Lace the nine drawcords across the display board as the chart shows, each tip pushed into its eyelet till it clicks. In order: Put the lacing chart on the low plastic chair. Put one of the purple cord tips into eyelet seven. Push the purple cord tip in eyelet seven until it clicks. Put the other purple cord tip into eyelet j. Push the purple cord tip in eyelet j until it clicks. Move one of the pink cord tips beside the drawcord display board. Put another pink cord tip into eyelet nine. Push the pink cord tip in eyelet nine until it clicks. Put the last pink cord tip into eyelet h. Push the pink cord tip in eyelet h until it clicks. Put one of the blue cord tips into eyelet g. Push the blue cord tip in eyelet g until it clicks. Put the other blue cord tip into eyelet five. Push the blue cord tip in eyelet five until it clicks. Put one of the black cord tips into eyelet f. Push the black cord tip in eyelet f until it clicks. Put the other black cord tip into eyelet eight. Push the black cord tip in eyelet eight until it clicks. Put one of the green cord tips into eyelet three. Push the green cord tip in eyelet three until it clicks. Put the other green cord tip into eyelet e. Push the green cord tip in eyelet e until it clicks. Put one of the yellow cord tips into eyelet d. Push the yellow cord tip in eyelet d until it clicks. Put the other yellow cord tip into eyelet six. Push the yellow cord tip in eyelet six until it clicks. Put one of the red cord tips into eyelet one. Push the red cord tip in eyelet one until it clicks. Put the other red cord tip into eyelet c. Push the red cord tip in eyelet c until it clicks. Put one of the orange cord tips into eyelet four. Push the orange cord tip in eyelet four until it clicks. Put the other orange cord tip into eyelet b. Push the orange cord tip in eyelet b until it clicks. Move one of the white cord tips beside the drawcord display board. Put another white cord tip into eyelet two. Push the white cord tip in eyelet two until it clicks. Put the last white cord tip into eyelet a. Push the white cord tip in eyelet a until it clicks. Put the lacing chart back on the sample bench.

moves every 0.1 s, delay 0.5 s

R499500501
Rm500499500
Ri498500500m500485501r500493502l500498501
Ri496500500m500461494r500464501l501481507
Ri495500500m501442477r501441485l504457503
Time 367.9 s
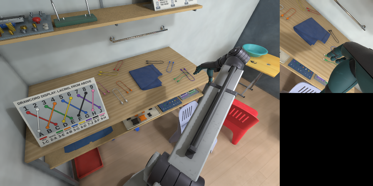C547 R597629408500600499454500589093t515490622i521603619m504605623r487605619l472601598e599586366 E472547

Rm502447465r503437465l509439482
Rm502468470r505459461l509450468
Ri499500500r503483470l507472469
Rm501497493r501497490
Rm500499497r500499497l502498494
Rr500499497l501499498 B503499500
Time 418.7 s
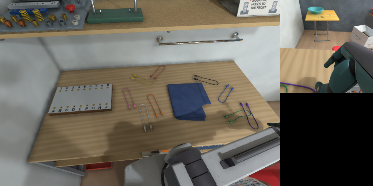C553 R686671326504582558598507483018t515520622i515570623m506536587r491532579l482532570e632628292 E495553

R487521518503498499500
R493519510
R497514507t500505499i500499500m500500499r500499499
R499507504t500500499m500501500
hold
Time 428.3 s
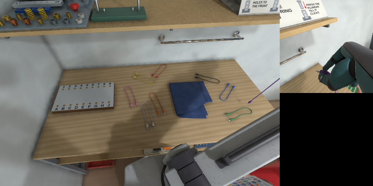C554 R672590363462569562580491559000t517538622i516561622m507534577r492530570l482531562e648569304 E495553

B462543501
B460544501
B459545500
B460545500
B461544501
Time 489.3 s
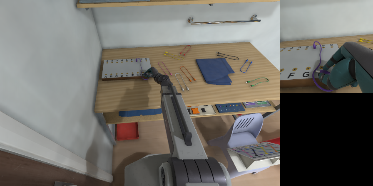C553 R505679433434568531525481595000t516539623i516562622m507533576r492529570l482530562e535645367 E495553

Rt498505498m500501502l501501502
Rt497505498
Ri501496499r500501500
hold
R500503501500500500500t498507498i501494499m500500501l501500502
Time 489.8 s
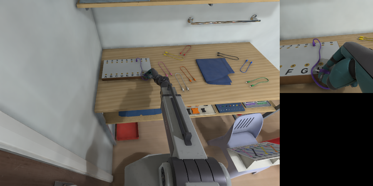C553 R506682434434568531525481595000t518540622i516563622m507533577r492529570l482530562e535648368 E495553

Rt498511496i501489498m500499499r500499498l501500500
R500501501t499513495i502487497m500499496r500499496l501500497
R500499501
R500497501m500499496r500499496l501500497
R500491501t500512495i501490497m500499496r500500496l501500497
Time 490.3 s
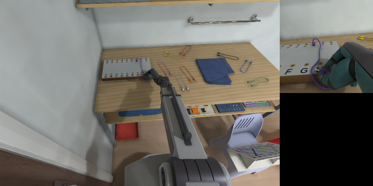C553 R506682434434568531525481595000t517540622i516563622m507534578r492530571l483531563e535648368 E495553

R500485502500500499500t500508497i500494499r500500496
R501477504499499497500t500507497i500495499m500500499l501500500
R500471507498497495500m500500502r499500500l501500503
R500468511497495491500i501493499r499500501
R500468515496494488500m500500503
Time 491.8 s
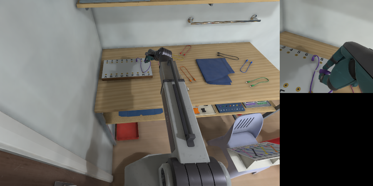C553 R507653446463592513499486599000t516539623i516562622m507533575r492530569l483530561e530612388 E495553

R512496509501492484500
R513499508502492484500
R514502506502492485500
R515505504502492485500
R515507503503492484500
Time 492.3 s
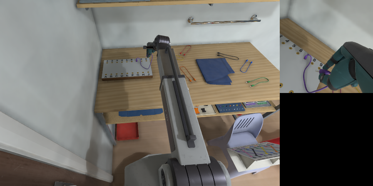C553 R511647452490599508481490598000t516539623i516562622m507533575r492530569l483530561e527602397 E495553

R514508502504492484500
R510509499505491485500
R506510497505491485500
R501511494505491485500
R494513490506491485500
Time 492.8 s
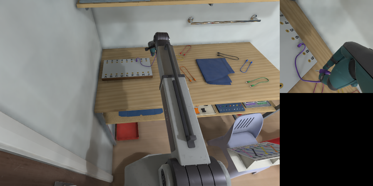C553 R520648455518598513464495593000t516539623i516562622m506534576r492530569l483530561e527602400 E495553

R485517484507491486500
R478520480507491486500
R476527480506492487500
R478533483505493490500t502509497
R485533489503495494500
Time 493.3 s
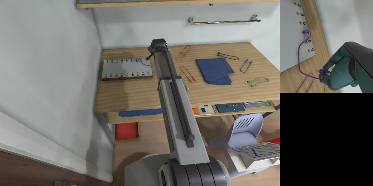C553 R522654453541587527447499585000t516539623i516562622m506534576r492530569l483530561e522610393 E495553

R493529495t502510496i501493498m500500499r500500497l500501500
R499521499501499500500t501511496i501492498m500499498r500500496l500501499
R501514501t501507497i501494499
Rm500499500r499500499l501500501
Rt500506498m500500501
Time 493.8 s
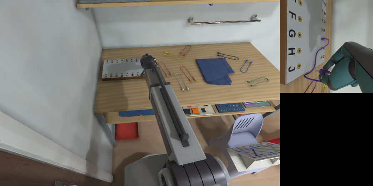C553 R512668444553573543436502576000t516539623i516562622m506534576r492530569l483530561e511626379 E495553

R501500500
hold
hold
hold
R502501501
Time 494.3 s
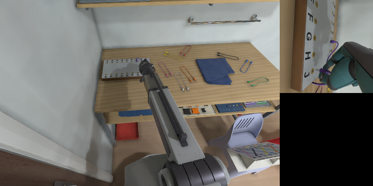C553 R511675444553572544435502576000t517539622i516562622m507533575r492530568l483531561e510632379 E495553

R504502501501500501500
R503503500
R501504500
R500504500
R501504501
R501503501
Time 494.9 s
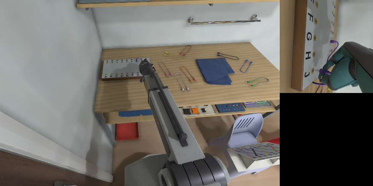C553 R512676444553573544435501576000t517539622i516562622m507533575r492530568l483531561e511632378 E495553

R501503500
hold
hold
hold
hold
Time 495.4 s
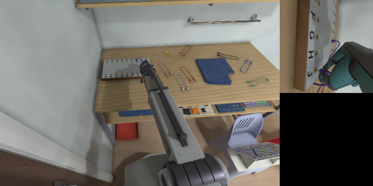C553 R512677444552573545435500576000t517539622i516562622m507533575r492530568l483531561e511634378 E495553

R501501501t501511496i501491498
R501502501t501512496m500500498r500500497l501500499
R501503501m500500496r500500496l501500498
R501503500t501512495i502489497l501500497
R501503500t502514494i502486497m500499497r500499496
R501503501t502516493i502484496
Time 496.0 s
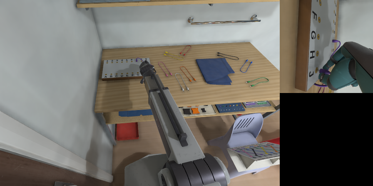C553 R512678444552573545435500576000t516539622i516562622m507533575r492530568l483531561e511634378 E495553

R501503501t503517493i503481495m500500498
Rt503519491i503480494
R501502501t503521490i503478493
Rt503522489
Ri504479493
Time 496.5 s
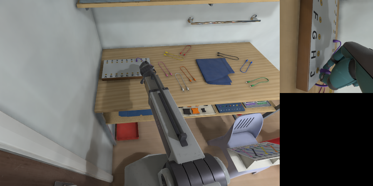C553 R512679444552572545435500576000t515541622i516563622m507533571r492529565l483531557e512635378 E495553

hold
Rt504524488i504476492
R502500500t504525487i504472490
R502500500t503519491i501478493
Rt501506498i497491498r500500499l501500500
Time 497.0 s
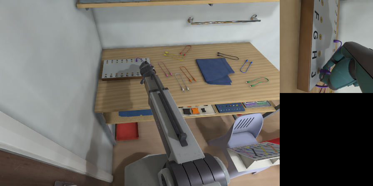C553 R512679444552572545435500576000t516541622i516562622m507533570r492529564l483531557e511636378 E495553

R501500500t500499500i499501500r500500501l500500501
Ri499501500r499500500l500500501
Rt500500499i499502500r499500500l500500501
Rt500500499i500501500r500500499l501500500
Rt500498499i500503500l501500500
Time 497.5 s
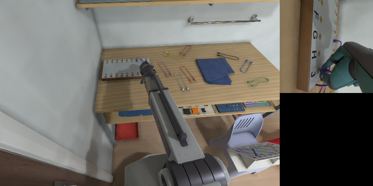C553 R512679444552573545435500576000t516541622i519562623m507533570r492529564l483531557e512635378 E495553

Rt500497499i500503500
Rt500498500
Rt500496501i499501500m500501506r500500503l500501504
Rt500495501i499499500m500501511r499501506l500500505
R500497501i499498500m500500509l500501510
R500494501t500497500i499497500m500502508l500501506
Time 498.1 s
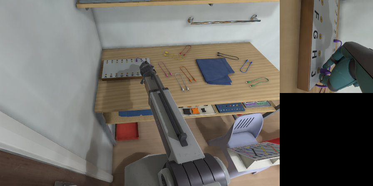C553 R512679444552573545435500576000t515538621i517566623m507533570r492529564l482530557e512635378 E495553

R500494501m500503507r500500506l500501503
R500495501501500499500t500499500r500500505l500501502
R500497501l500501503
R501499500500500500500m500500502r500502503l500501505
hold
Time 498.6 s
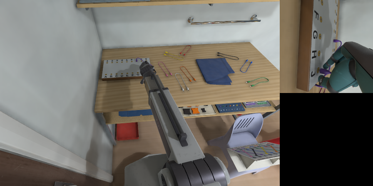C553 R512678444552573545435500576002t515532622i516566623m507533580r492530571l482531564e512634378 E495553

R501500501t500504500i500497499r500501502
Rt500505500i500495499
Rt500505500i500497500
Rt500504500i500502501
Rt500504500i500502501
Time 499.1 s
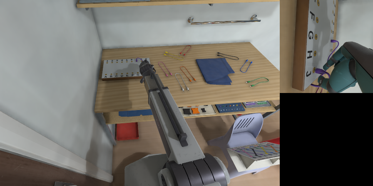C553 R512676444553572545435500576004t515531622i516565623m507536586r492531577l482532569e511633378 E495553

Rt500504500i500499500
Rt500504500i501496499
Rt500505500i501495499
hold
Rt500506497m500500499r500500499
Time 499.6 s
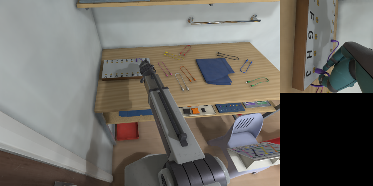C553 R512676444553572545435500576000t515537622i516563622m507536587r492531578l482532570e511633378 E495553

Rt501513494i501490498m500498496r500499496l501499497
Rt502520490i502483495l502499496
R501500500i502482494m500498496r500499496
Rt502522490i503480493m500498496r500499496l502500496
R502500500m500498496r500499496l501499496
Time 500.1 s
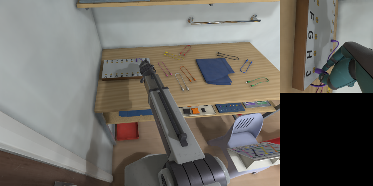C553 R512676444553572545435500576000t515539623i517560622m506537587r492531578l482532570e511633378 E495553

R502501500t503523490i504480493m500498496r500499496
Rt503524489i504479492m500498496r500499496l501499496
R501502500t503525488i504477491m500498496r500499496l501500496
R501504500t503527486i504474489m500498496r500499496
Rt503528486m501498496r500499496l500500498
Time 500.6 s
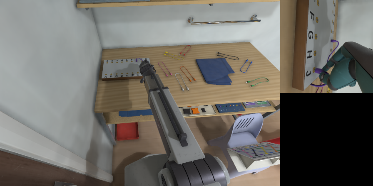C553 R512676444553572545435500576000t516541622i516558621m506536584r492530573l483531564e511633378 E495553

R501505501i505474489r500500496l500500498
R501506501m501499496
R502506500
R502506500m500499496r500500497
R502507501
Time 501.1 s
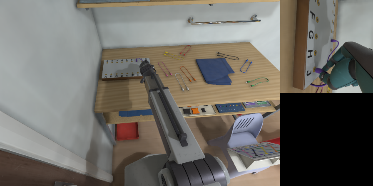C553 R512676444553572545435500576000t515541622i516558622m506535582r492528568l484531559e511633378 E495553

R502508501
R502508501
R502508500m500499496r499501498
R503507500
hold
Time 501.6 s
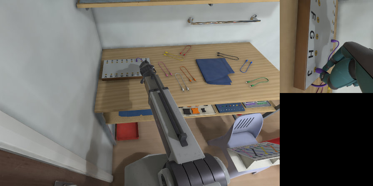C553 R512677444553572546435500576000t514542622i516559622m506536581r492528565l483531557e511634378 E495553

Rm501499496
R502505501
hold
R502504501t504523488i504475490r500500499l500500502
R502501501t502510495i502486496m500499503r500500503l500501505
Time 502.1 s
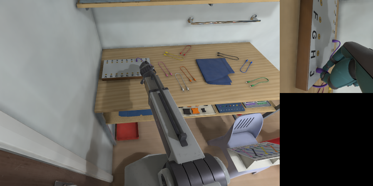C553 R512678444553572546435500576000t514543622i516560622m507536577r492529564l483531556e512635378 E495553

R502500501t501494499i500499500m500501505r499501509l500501510
Rt500488500i498504500m500500509l500501509
R501498499t500488500
R499493498t500491501i499504501m500501505r500501503
R499486496499499500500t500497500r500501503l500501502
R501480495498496501500i500501500r500501503l500501502
R508479495497492503500t500501500i500499500r500501503l500501502
R515483495495488504500i500499500l500501504
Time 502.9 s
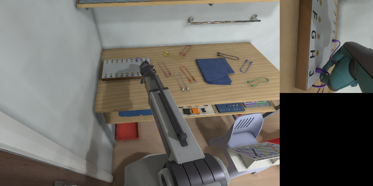C553 R513677443553572545435500576001t515534621i516563622m507536585r491530574l482531565e512634377 E495553

R521487497494485504500
R523490499493484504500
R525492500493484504500l500500501
R525495500492484504500
R525496500492484504500
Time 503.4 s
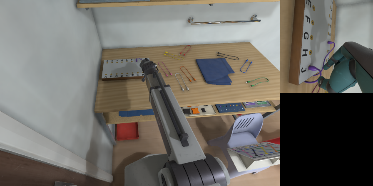C553 R514669441547575547428501570005t515531622i515565623m507537587r491531577l482532568e519625376 E495553

R526496501492483503500
R526497501492483502500
R526497501491484502500
R525498501491485501500
R525498502491484500500
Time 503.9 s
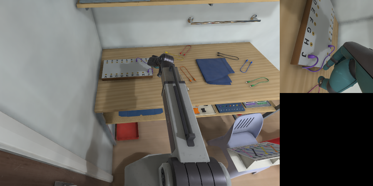C553 R525665440527584547411503545004t515531622i515564622m507537587r491531579l482533570e540618382 E495553

R525499501491484500500
R525499501491485500500
R525500502491484499500
R525502502491484498500
R524504502492485497500
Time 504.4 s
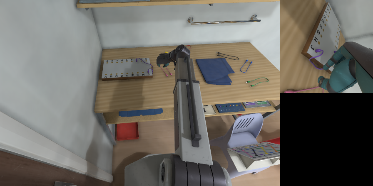C553 R539663439509592539401505511004t515531622i515564622m507537587r491531579l482533570e559614395 E495553

R523507502492485497500
R520513503493487497500
R515519503494491498500
R509520503496495498500
R504517502
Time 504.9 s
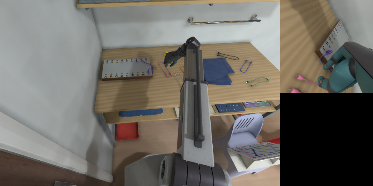C553 R551663439501596528402506484004t515531622i515564622m507537587r491531579l482533570e572612410 E495553

R501511501
R500505501500500500500
hold
hold
R500506503
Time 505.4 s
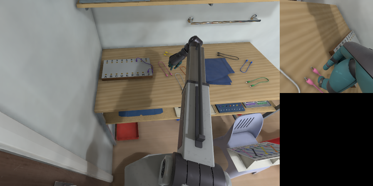C553 R559671440501598519406507466004t515531622i515564622m507537587r491531579l482533570e577619419 E495553

R500513506
R500521509
R500525511
R501523509
R501519506
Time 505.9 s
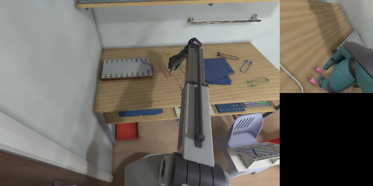C553 R559673440501598519406507466004t515531622i515564622m507537587r491531579l482533570e577621420 E495553

R500512504
R500507502
R500503500
R500501500
hold
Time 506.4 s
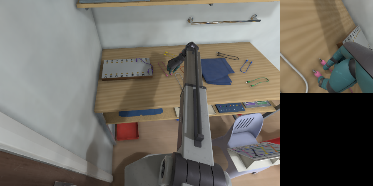C553 R559685445501598519406507466004t515531622i515564622m507537587r491531579l482533570e577631425 E495553

hold
hold
R500501500
hold
R500502500
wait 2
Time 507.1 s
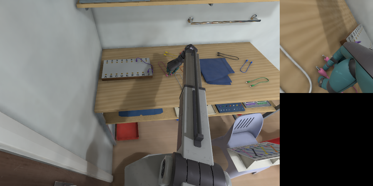C553 R559688445501598519406507466004t515531622i516564622m507537587r491531579l482533570e577633425 E495553

R501502501t500503500i500497499
Rt500505500i501495499
Ri500497499
Rt500504500i500501500
Rt500504500
Ri500503501
Rt500504500i499508501
R500501500t500502499i499504501r500500499
Rt501506497i500499499m500498496r500499496l501499497
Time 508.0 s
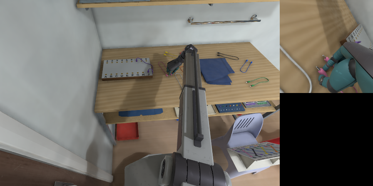C553 R559688445501598519406507466000t515536622i516562622m507537587r491531579l482533570e577633425 E495553

Rt501508497i501494499l501499496
R500502501m500498496r500499496l502499496
Rm500498496r500499496l502499496
Rm500498496r500499496l501499496
Rm500498496r500499496l501499496
R500501501500500500500m500498496r500499496l501500497
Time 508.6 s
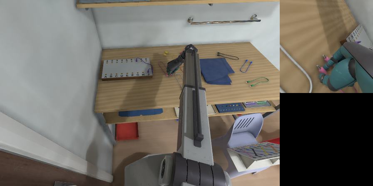C553 R559688445501598519406507466000t515540621i515565622m507536585r491531577l482532569e577633425 E495553

Rm500499496r500499496l501500497
Rm500499496r500499496
Rm500499496r500499496
Rm500499496
Rm500499496r500500497
